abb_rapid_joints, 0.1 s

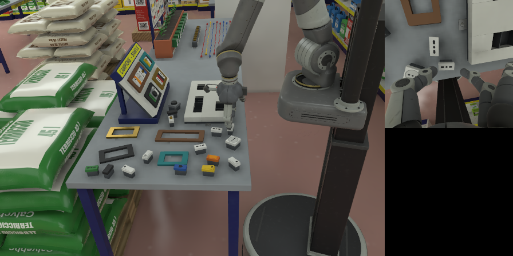R joints -35 14 -13 145 -13 28 106, 349 88 69, 0 -10 -99, 7 -99 10, 53, tips 0 -39 175, 30 124 157, 0 37 178, -30 124 157. Torso joints 822. Base. Camera 57 1186 773, 33 -77 -55, -94 -35 -7
MoveAbsJ [-35.0,13.9,-13.4,144.6,-12.9,27.8,106.1], vmax, fine, tool0;
g_MoveTo 53.5;
Set_thumb [0.0,-39.3,175.5];
Set_index [30.3,124.5,157.2];
Set_middle [0.0,37.4,177.9];
Set_ring [-30.3,124.5,157.2];
Set_torso [821.6];
Set_base [0.0,0.0,0.0];

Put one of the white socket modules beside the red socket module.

MoveAbsJ [-34.6,17.1,-12.7,144.8,-11.4,23.8,106.1], vmax, fine, tool0;
g_MoveTo 54.3;
Set_index [30.3,123.8,157.8];
Set_middle [0.0,37.5,177.9];
Set_ring [-30.3,123.8,157.8];
